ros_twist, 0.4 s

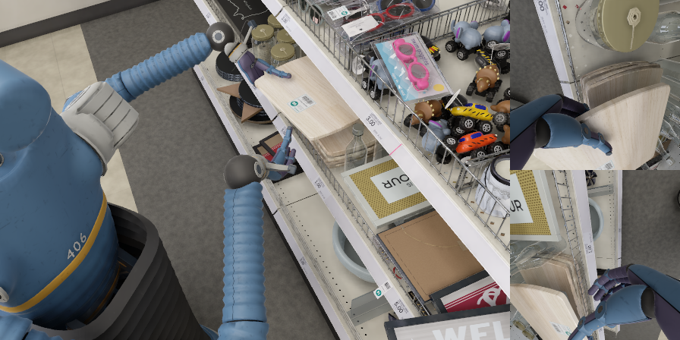R 361 526 168, 6 100 0, 0 0 -100, 64, tips 15 2 143, 23 81 142, 6 81 142, -10 82 137. L 259 778 163, 99 -15 2, -2 1 100, 14, tips 15 -33 145, 23 -61 142, 6 -62 142, -11 -62 138. Camera 708 -299 1106, -32 57 -76, 92 39 -10

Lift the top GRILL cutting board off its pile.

right_twist: {linear: {x: 0.000, y: 0.001, z: 0.000}, angular: {x: 0.00, y: 0.00, z: 0.00}}
right_gripper: {position: 0.064}
right_thumb: {thumb_x: 0.000, thumb_y: 0.000, thumb_z: 0.000}
right_index: {index_x: 0.000, index_y: 0.000, index_z: 0.000}
right_middle: {middle_x: 0.000, middle_y: 0.000, middle_z: 0.000}
right_ring: {ring_x: 0.000, ring_y: 0.000, ring_z: 0.000}
left_twist: {linear: {x: 0.012, y: 0.020, z: 0.011}, angular: {x: 0.00, y: -0.04, z: -0.34}}
left_gripper: {position: 0.000}
left_thumb: {thumb_x: 0.000, thumb_y: 0.000, thumb_z: 0.000}
left_index: {index_x: 0.000, index_y: 0.000, index_z: 0.000}
left_middle: {middle_x: 0.000, middle_y: 0.000, middle_z: 0.000}
left_ring: {ring_x: 0.000, ring_y: 0.000, ring_z: 0.000}
